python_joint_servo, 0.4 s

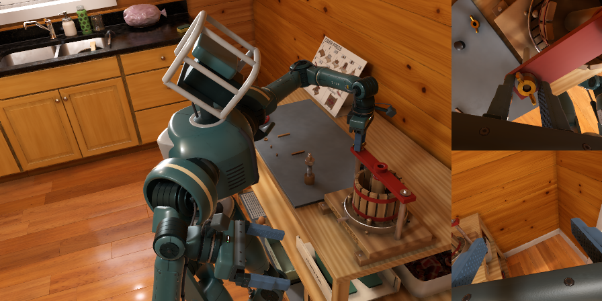R joints 15 44 50 142 -93 95 7, 353 -330 439, 87 39 -31, 41 -91 0, 110. L joints 91 79 -81 116 -86 99 30, 375 370 260, 0 0 -100, -11 -99 0, 32. Torso joints 419. Base. Camera 550 -823 1047, -42 72 -55, 89 44 -10
right.servo_j([0.257, 0.767, 0.875, 2.476, -1.629, 1.660, 0.121])
right.gripper.move(0.110)
left.servo_j([1.590, 1.386, -1.412, 2.022, -1.493, 1.731, 0.530])
left.gripper.move(0.032)
torso.move(0.419)
base.move(0.000, 0.000, 0.000)

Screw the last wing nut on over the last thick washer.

right.servo_j([0.252, 0.760, 0.878, 2.478, -1.631, 1.661, 0.116])
left.servo_j([1.616, 1.383, -1.399, 2.015, -1.473, 1.765, 0.527])
torso.move(0.421)
